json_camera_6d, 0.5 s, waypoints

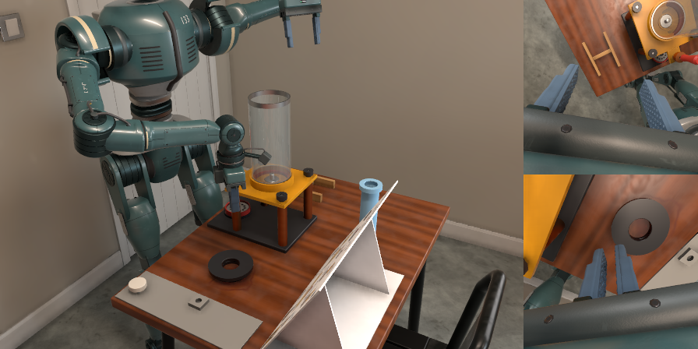R -70 78 1246, 4 88 47, 23 45 -86, 12. L 120 -379 1384, 13 96 24, -93 20 -30, 73. Base. Camera 818, -4 -88 -47
{"right": {"position": [-0.070, 0.078, 1.246], "rotation": [0.972, -0.141, 0.188, 0.232, 0.452, -0.861], "gripper": 0.012}, "left": {"position": [0.120, -0.379, 1.384], "rotation": [0.332, 0.187, -0.925, -0.935, 0.198, -0.295], "gripper": 0.073}, "base": [0.000, 0.000, 0.000]}

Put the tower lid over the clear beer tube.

{"right": {"position": [-0.080, 0.179, 1.244], "rotation": [0.999, -0.048, 0.010, 0.031, 0.471, -0.882], "gripper": 0.012}, "left": {"position": [0.120, -0.379, 1.383], "rotation": [0.331, 0.187, -0.925, -0.935, 0.198, -0.295], "gripper": 0.073}, "base": [0.000, 0.000, 0.000]}
